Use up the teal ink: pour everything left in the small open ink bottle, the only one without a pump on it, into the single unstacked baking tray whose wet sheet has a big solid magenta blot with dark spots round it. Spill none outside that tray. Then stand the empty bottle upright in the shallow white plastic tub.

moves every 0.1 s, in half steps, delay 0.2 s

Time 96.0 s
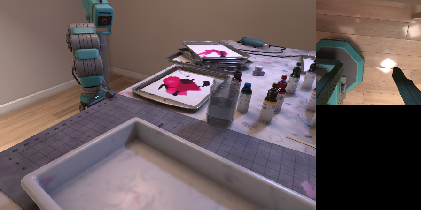C527 R445617426500600500447500415080e424545481

hold
R500494500
R500482500e500482500
R500468500e500466500
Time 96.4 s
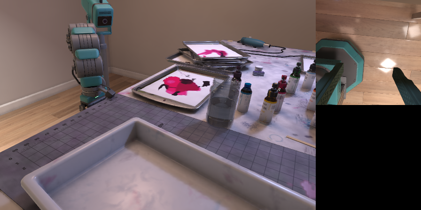C527 R445617426500600500447500415080e424545481

R500456500e500458500
R500450500e500458500
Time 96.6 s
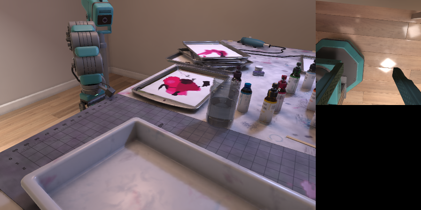C527 R445614426500600500447500415080e424543481

R500452500e500458500
R500458500e500458500
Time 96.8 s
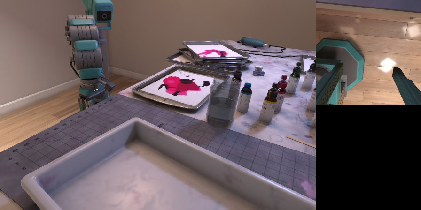C527 R446609426500600500447500415080e424538481

R500458500e500458500
R500460500e500460500
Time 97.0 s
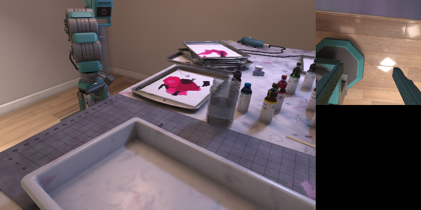C527 R446604426500600500447500415080e424534481

R500464500e500462500
R500472500e499464498
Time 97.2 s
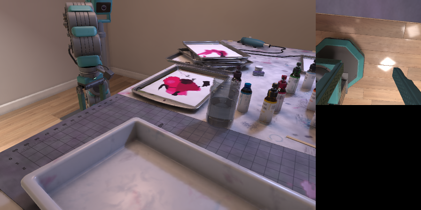C527 R446599426500600500447500415080e424529481

Re499478498
hold
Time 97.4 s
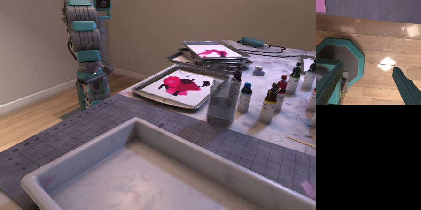C527 R446595426500600500447500415080e424525481

hold
hold
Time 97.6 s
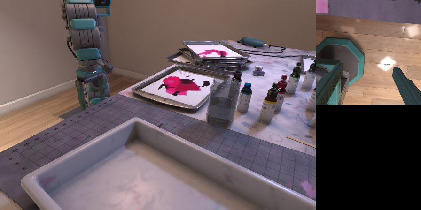C527 R446595426500600500447500415080e424522481

hold
R509476498493500498480
R519452494483500496500
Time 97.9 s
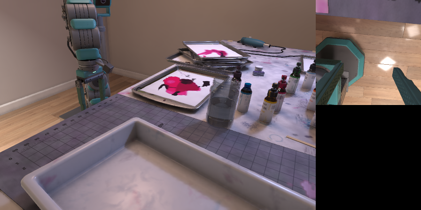C527 R446595426500600500447500415080e424522481

R533430490474500491500
R544412486470500486500
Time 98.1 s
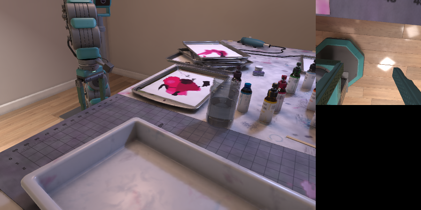C527 R446593425501600498447499415080e424521482

R555404485467500483500
R564406482468500480500
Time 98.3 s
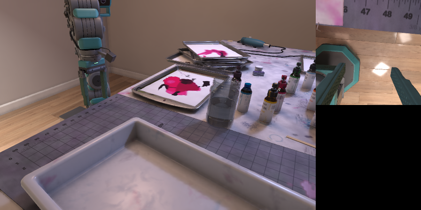C527 R450585424504599489447492416069e424520487

R573410480469498476500
R580420479472496474500
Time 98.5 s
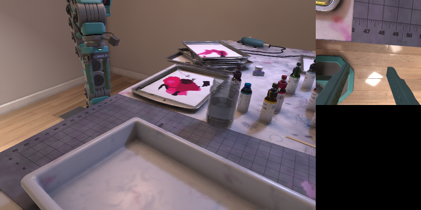C527 R456575423509597477446485417060e425517493

R592432479477496473500
R601440477479496473500
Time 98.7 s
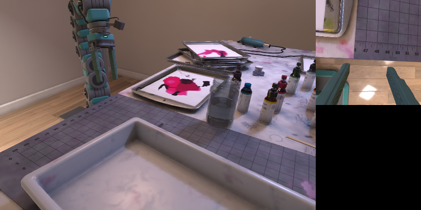C527 R463564421518592466445480419060e425516497

R607454477484494472500
R611462479487494472500
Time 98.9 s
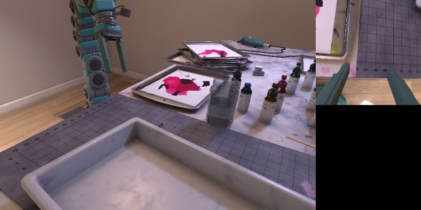C527 R470558419525588460444479420060e426515498

R612472481489494472500
R615478481491492471500
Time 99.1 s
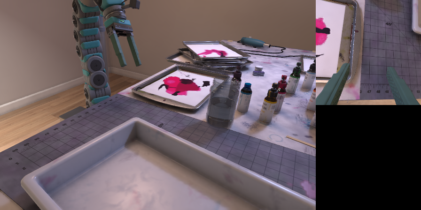C527 R485551417536581454444479420060e429515497

R615486481494492474500
R614494482496492474500
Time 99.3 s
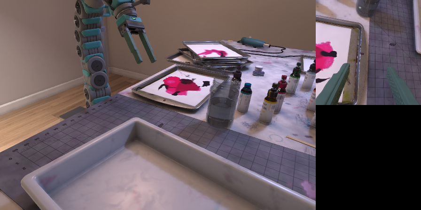C527 R497548415544575452443482420060e433516495

R616500482498492476500
R614506482499492477500
